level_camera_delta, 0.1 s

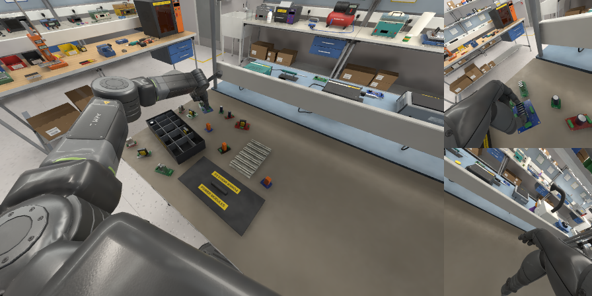R 534 248 107, 0 100 0, 79 0 62, 96, tips 15 -12 123, 21 106 124, 4 106 125, -13 107 122, -28 104 102. L -93 461 711, 21 97 15, 49 3 -87, 12, tips 15 -28 124, 15 -66 125, 7 -45 63, -10 -42 57, -22 -41 51. Base. Head 23 49. Camera 1422, -1 76 64, 100 1 0

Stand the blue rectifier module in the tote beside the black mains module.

R499500500500500500500 L462491454499494500488t501487496i502513496m500499499r500500500l500499499 B500500500
